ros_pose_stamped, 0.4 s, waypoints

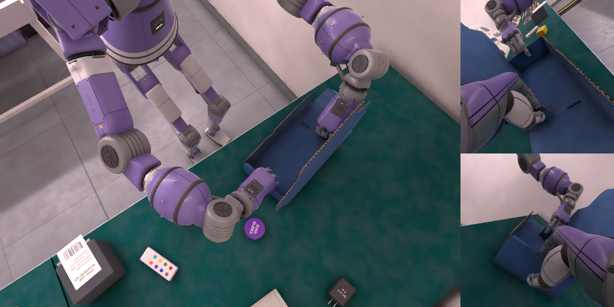R 562 -135 51, 1 30 -95, 0 95 30, 14, tips 15 26 125, 15 67 125, 7 44 71, -10 40 65. L 592 102 46, 4 0 -100, -4 100 0, 0, tips 18 -42 123, 18 -54 124, 6 -45 63, -10 -43 56. Base. Camera 709 -308 830, -33 21 -92, 73 68 -10
right_pose: {position: {x: 0.5618, y: -0.1346, z: 0.0511}, orientation: {x: 0.001, y: 0.988, z: 0.151, w: 0.006}}
right_gripper: {position: 0.0144}
right_thumb: {thumb_x: 0.0153, thumb_y: 0.0261, thumb_z: 0.1247}
right_index: {index_x: 0.0155, index_y: 0.0674, index_z: 0.1251}
right_middle: {middle_x: 0.0066, middle_y: 0.0435, middle_z: 0.0710}
right_ring: {ring_x: -0.0098, ring_y: 0.0401, ring_z: 0.0653}
left_pose: {position: {x: 0.5917, y: 0.1024, z: 0.0460}, orientation: {x: -0.022, y: 1.000, z: 0.001, w: 0.018}}
left_gripper: {position: 0.0000}
left_thumb: {thumb_x: 0.0176, thumb_y: -0.0417, thumb_z: 0.1228}
left_index: {index_x: 0.0178, index_y: -0.0537, index_z: 0.1240}
left_middle: {middle_x: 0.0065, middle_y: -0.0452, middle_z: 0.0627}
left_ring: {ring_x: -0.0099, ring_y: -0.0431, ring_z: 0.0556}
base: {forward: 0.0000, left: 0.0000, turn_left: 0.000}

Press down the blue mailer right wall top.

right_pose: {position: {x: 0.5595, y: -0.1271, z: 0.1048}, orientation: {x: 0.010, y: 0.992, z: 0.124, w: -0.003}}
right_gripper: {position: 0.0222}
right_thumb: {thumb_x: 0.0153, thumb_y: 0.0206, thumb_z: 0.1247}
right_index: {index_x: 0.0155, index_y: 0.0727, index_z: 0.1261}
right_middle: {middle_x: 0.0061, middle_y: 0.0444, middle_z: 0.0778}
right_ring: {ring_x: -0.0098, ring_y: 0.0403, ring_z: 0.0659}
left_pose: {position: {x: 0.5920, y: 0.1029, z: 0.0481}, orientation: {x: -0.022, y: 1.000, z: 0.001, w: 0.018}}
left_thumb: {thumb_x: 0.0174, thumb_y: -0.0394, thumb_z: 0.1232}
left_index: {index_x: 0.0165, index_y: -0.0566, index_z: 0.1244}
left_middle: {middle_x: 0.0064, middle_y: -0.0446, middle_z: 0.0634}
left_ring: {ring_x: -0.0099, ring_y: -0.0432, ring_z: 0.0556}
base: {forward: -0.0001, left: 0.0000, turn_left: 0.001}
